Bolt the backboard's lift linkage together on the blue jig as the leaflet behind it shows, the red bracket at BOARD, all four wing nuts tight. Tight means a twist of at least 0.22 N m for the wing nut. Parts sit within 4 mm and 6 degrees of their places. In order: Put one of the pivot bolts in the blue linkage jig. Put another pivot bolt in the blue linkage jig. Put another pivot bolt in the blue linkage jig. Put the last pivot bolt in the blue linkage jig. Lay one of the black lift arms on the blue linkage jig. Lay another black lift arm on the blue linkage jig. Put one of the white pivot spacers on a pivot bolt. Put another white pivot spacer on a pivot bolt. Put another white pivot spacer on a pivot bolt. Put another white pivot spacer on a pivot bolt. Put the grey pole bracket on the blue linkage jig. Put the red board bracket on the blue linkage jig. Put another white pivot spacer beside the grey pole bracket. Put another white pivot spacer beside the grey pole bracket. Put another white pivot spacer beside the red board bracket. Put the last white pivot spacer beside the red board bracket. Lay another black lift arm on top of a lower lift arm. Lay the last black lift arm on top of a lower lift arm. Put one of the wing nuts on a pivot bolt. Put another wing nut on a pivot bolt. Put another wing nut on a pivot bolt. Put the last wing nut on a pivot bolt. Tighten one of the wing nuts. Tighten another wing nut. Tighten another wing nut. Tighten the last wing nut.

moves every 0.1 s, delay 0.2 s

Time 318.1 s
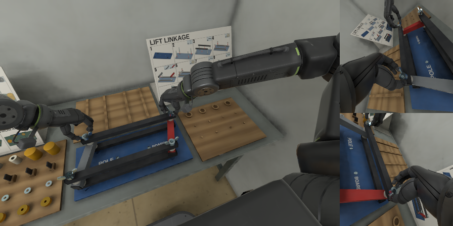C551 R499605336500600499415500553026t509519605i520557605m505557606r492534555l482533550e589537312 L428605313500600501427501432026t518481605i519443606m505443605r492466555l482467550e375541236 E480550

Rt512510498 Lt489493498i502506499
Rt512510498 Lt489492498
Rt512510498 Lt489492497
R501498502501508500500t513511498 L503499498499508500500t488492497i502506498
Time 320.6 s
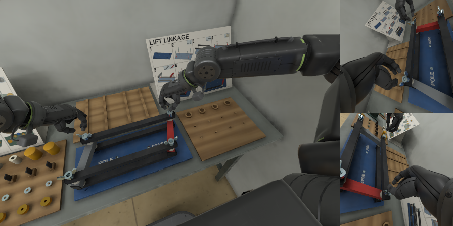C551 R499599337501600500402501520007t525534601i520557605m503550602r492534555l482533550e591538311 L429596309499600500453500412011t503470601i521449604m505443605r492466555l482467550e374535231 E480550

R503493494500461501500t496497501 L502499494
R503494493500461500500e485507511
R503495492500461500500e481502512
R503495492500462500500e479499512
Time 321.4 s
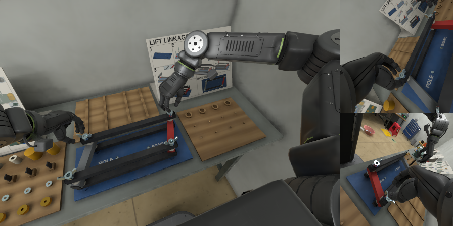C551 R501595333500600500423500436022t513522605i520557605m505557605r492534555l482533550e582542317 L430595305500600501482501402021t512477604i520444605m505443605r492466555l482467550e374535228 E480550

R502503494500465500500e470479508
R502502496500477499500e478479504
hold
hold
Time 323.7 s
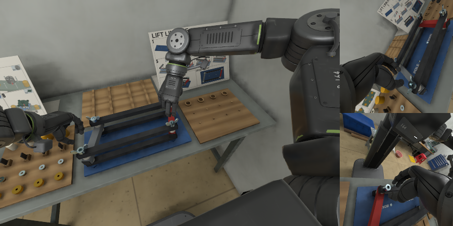C551 R502595330500600501468500405022t513522605i520557605m505557605r492534555l482533550e571536323 L430594305499600500482500402021t512477604i520444605m505443605r492466555l482467550e374535230 E480550

hold
hold
hold
hold
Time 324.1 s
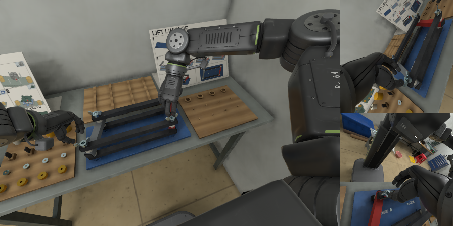C551 R502596330500600499468499405022t513522605i520557605m505557605r492534555l482533550e570536321 L430595305499600499482499402021t512477604i520444605m505443605r492466555l482467550e374535228 E480550

hold
hold
hold
hold
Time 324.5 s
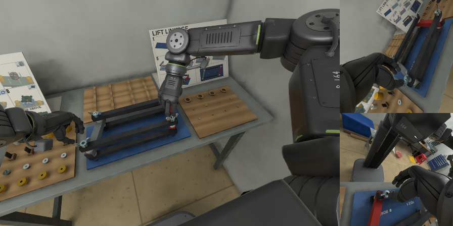C551 R502595330500600500468500405022t513522605i520557605m505557605r492534555l482533550e571536321 L430595304499600500482500402021t512477604i520444605m505443605r492466555l482467550e374535229 E480550

hold
hold
hold
R499508499500488500500e482487502 L499507500500488500500
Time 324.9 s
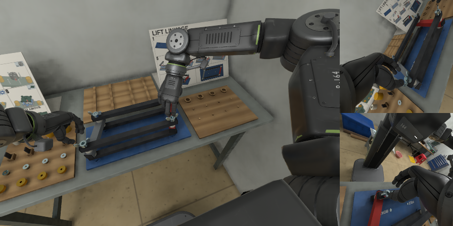C551 R502595330500600500468500405022t513522605i520557605m505557605r492534555l482533550e571536321 L430595304499600500482500402021t512477604i520444605m505443605r492466555l482467550e374535228 E480550

R499515499500479500500e467477503 L498514501500479500500
R499516500500480500500e469479502 L498516501501480500500
R500514500e480490502 L499515500
R501513499 L501514499
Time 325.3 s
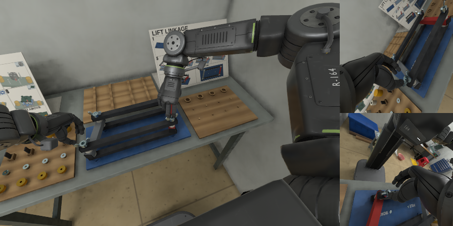C551 R501598330500600500478500402022t513522605i520557605m505557605r492534555l482533550e566533322 L429597305500600499492499400021t512477604i520444605m505443605r492466555l482467550e374536230 E480550

R501513499501502500500 L501514498500502500500
R501511498501522500500e519513499 L501511499499520500500
R500507498501544500500e543524494 L500506500499540500500e495508485
R500502497500560500500e559530488 L501501501500555500500e496507486
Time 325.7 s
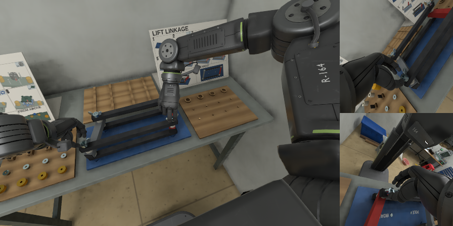C551 R502603330500600500487500401022t513522605i520557605m505557605r492534555l482533550e562531322 L429602305500600500501500400021t512477604i520444605m505443605r492466555l482467550e375538233 E480550

R501499498500566501500 L502498502501560499500e497510495
R500498498500568501500e554512477 L502497503502561499500
R499498498500569501500m500499500e545504476 L502498503501562498500t499500500
R498498499500566502500 L502498502501560498500
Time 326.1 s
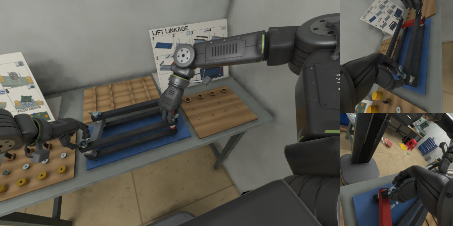C551 R501605329501600501435501424023t512522605i520557605m505558605r492534555l482533550e577538319 L429604305498600498450497413022t513478604i520443606m505443605r492466555l482467550e373540229 E480550

R498498499500562502500t501500499m500498500 L503498501501557497500
R498498498500557502500t502500499 L503498500500553498500
R498498497500554502500m500497500 L503498500500551498500t498500500e513506537
R498498497500552502500 L503498499500549499500
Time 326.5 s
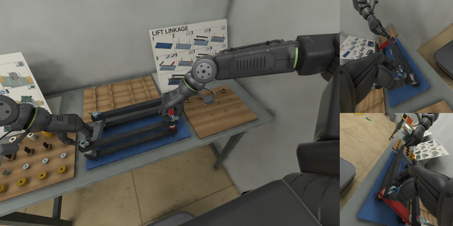C551 R501605330502600500400502492023t512522605i520557605m506558605r492534555l482533550e589536312 L429604306498600500406498465023t514478604i520443606m505443605r492466555l482467550e374545236 E480550

R498498499501556502500t501501500i500499500 L504498499500552499500t497500500e520495541
R497497501502562501500t501506499i500497499m499497499r500500499l500500499 L504499498500556500500e528479546
R497497502502567501500t501511498i500495499m499495498r500500497l501500498 L503498499499546500500i499501499e528473540
R497497502502569501500e447493526 L501498499499528501500t498499500
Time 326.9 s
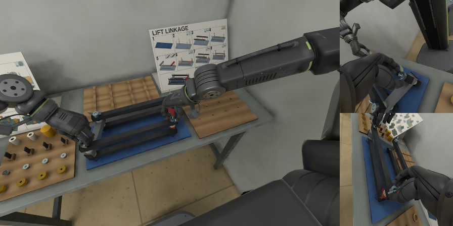C551 R501605329502600498415502552023t512522604i520557605m506557606r492534555l482533550e589532310 L430604306500600500403500524023t513479605i520443606m505443605r492466555l482467550e379546248 E480550

R498498501502570501500t501506499l501501498e430476522 Lt498498500i500501499
R498498501502570500500t501501500m500497499r500500498l501500498e415459512
R499498501502570498500t501499500r500500498l500500498e408448499 Li501501500
R501498502502569498500t501498501i500501501m500498500l500500498e408449487
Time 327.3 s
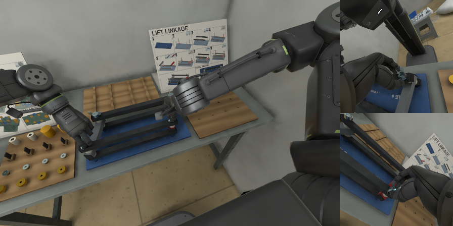C551 R500605329499600497477502597013t512528603i520552604m505555605r492534553l483533548e574530317 L431604305500600500420500560023t513479605i519443605m505443605r492466555l482467550e385540257 E480550

R501497501502554498500m500499500r500501499e430462484 Lt499498499i500500501
R501497500502533499500t501499501i500502501l500501500
R501498499501514499500i500501500r500501501l500500501
Rt501500500 Li500501500
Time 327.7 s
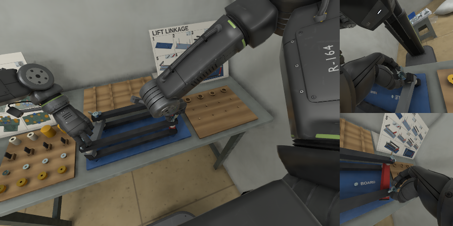C551 R500605330499600499551501586016t512525604i520553605m505555605r492534551l482533546e547513316 L431604305499600500421500561022t512478605i520443605m505443605r492466555l482467550e386539258 E480550

R501499499r500500502l500500502
hold
R500498499500493500500t502500500i500501500m500499500r500500502e500495496 L500498499501493500500e498497496
R500495499500470500500e514488492 L500495500501471500500
